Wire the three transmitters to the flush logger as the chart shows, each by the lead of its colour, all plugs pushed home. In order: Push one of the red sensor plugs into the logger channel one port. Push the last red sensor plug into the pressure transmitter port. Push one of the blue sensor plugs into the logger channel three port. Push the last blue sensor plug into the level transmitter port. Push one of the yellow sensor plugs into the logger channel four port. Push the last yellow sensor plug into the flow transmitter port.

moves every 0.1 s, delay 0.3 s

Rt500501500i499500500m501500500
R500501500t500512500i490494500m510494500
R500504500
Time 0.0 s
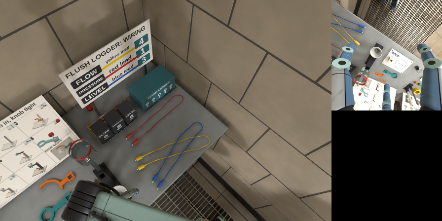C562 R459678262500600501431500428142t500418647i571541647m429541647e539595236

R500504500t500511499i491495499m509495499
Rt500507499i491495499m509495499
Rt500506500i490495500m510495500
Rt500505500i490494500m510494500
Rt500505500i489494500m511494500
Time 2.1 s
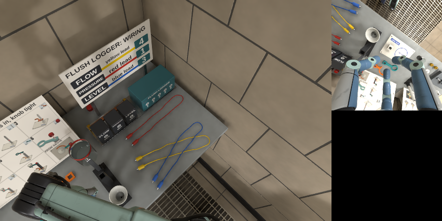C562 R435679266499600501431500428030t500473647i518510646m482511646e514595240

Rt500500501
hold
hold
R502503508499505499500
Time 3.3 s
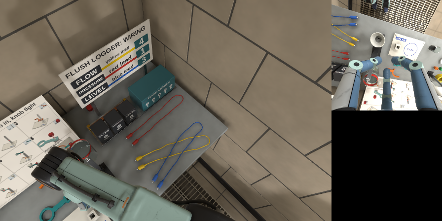C562 R438686281501600492407498462026t500479646i518511647m482511647e510598248

R508515527495528498500
R508515527494528498500
R508515526494528497500
R508515526494528497500
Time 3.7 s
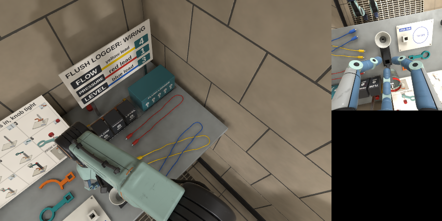C562 R442692293500599484400501505026t500479646i518511647m482511647e508603256

R508515526494528498500
R508514525494528498500
R508515525493528497500
R508515525493528497500
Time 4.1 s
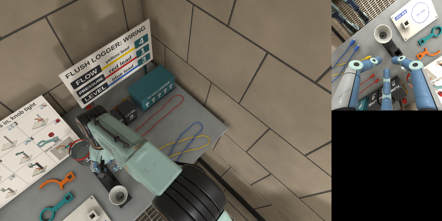C562 R445699305495597475412507547026t500479646i518511647m482511647e507608265

R508515526493527497500
R508515526492527497500
R508515526492528497500
R509515526492528497500
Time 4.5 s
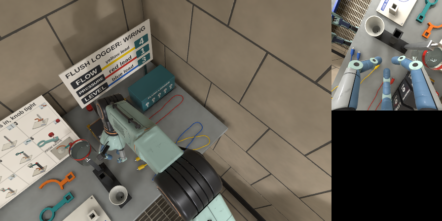C562 R449705316487594469440518578026t500479646i518511647m482511647e507614274

R509516526492527497500
R509516528491527497500
R509517529491527498500
R510518530491527498500
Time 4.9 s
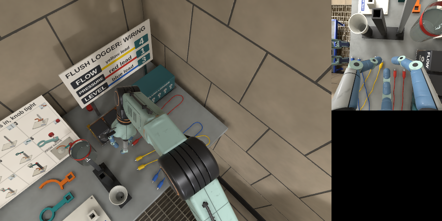C562 R452712327477590464478531593026t500479646i518511647m482511647e509621284

R510518531490527498500
R510520533490527498500
R511522534490526498500
R509524531491523499500
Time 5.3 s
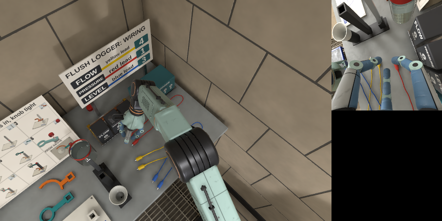C562 R456719340465586463518545588026t500479646i518511647m482511647e512630294

R505527526491520500500
R499525514493514500500
R495520502495507499500
R495511498
